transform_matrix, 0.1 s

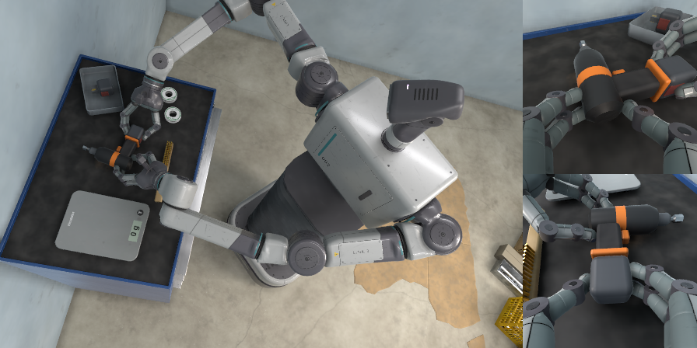R 494 -491 28, 64 45 -63, 58 -82 0, 35, tips 0 -25 144, 12 27 146, -12 27 146. L 562 -416 26, 23 -81 -54, -96 -27 -1, 39, tips 0 21 143, 12 -38 147, -12 -32 147. Camera 704 28 1142, -38 -16 -91, -78 58 23
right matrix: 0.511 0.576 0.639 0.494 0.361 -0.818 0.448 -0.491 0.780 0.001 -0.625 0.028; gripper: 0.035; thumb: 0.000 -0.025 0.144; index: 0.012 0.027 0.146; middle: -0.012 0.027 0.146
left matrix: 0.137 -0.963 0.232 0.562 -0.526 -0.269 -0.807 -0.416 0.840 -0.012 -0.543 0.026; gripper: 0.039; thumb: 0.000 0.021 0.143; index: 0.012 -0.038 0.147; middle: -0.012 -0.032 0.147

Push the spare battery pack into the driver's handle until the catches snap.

right matrix: 0.509 0.581 0.636 0.492 0.364 -0.814 0.452 -0.491 0.780 0.001 -0.626 0.028; gripper: 0.021; thumb: 0.000 -0.017 0.142; index: 0.012 0.020 0.145; middle: -0.012 0.020 0.145
left matrix: 0.139 -0.967 0.215 0.557 -0.526 -0.256 -0.811 -0.419 0.839 0.000 -0.544 0.027; gripper: 0.024; thumb: 0.000 -0.013 0.123; index: 0.012 0.004 0.133; middle: -0.012 0.005 0.133
